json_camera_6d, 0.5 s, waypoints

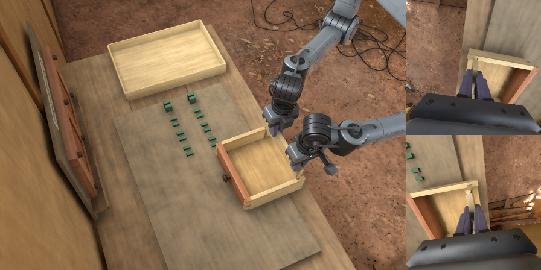R 228 -14 1251, 0 53 85, 92 -33 20, 11. L 279 87 1185, -3 48 88, -92 33 -20, 12. Base. Camera 1180, -1 -55 -84
{"right": {"position": [0.228, -0.014, 1.251], "rotation": [-0.388, -0.780, 0.491, 0.922, -0.329, 0.205], "gripper": 0.011}, "left": {"position": [0.279, 0.087, 1.185], "rotation": [0.387, 0.815, -0.431, -0.922, 0.329, -0.205], "gripper": 0.012}, "base": [0.000, 0.000, 0.000]}

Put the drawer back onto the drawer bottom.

{"right": {"position": [0.228, -0.010, 1.253], "rotation": [-0.383, -0.781, 0.493, 0.924, -0.324, 0.203], "gripper": 0.000}, "left": {"position": [0.279, 0.090, 1.190], "rotation": [0.386, 0.816, -0.431, -0.922, 0.329, -0.204], "gripper": 0.000}, "base": [0.000, 0.000, 0.000]}
